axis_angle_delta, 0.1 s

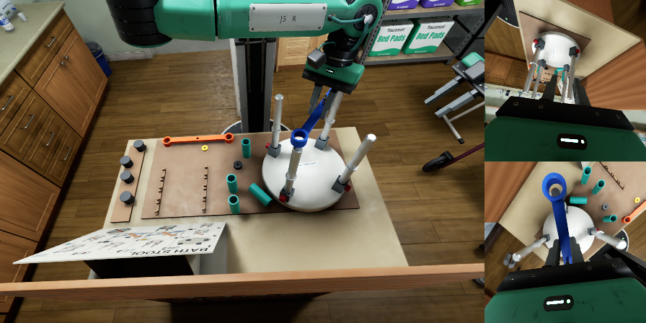R 519 89 345, 21 -16 -97, -64 -77 -1, 20. L 514 398 314, 8 -63 -77, 99 13 0, 32. Base. Camera 916 -107 766, -54 0 -84, 8 100 -5

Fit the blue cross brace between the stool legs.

right position: 0.3 0.0 -0.6; rotation: 0.19 0.98 0.00 0.5; gripper: 1.5
left position: 0.0 0.0 0.0
base: 0.0 0.0 0.0
